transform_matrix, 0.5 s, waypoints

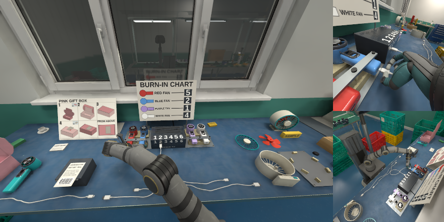R 509 292 43, 55 -4 -83, -1 -100 4, 2, tips 16 28 91, 18 48 92, 5 38 52. Base. Camera 29 156 618, 85 -4 -53, -4 -100 0
matrix: 0.834 -0.013 0.552 0.509 0.013 -0.999 -0.043 0.292 0.552 0.043 -0.833 0.043; gripper: 0.002; thumb: 0.016 0.028 0.091; index: 0.018 0.048 0.092; middle: 0.005 0.038 0.052
base: 0.000 0.000 0.000

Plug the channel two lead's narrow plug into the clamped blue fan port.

matrix: 0.834 -0.042 0.550 0.515 -0.011 -0.998 -0.061 0.292 0.552 0.045 -0.833 0.043; gripper: 0.000; thumb: 0.018 0.040 0.084; index: 0.018 0.036 0.085; middle: 0.005 0.037 0.053
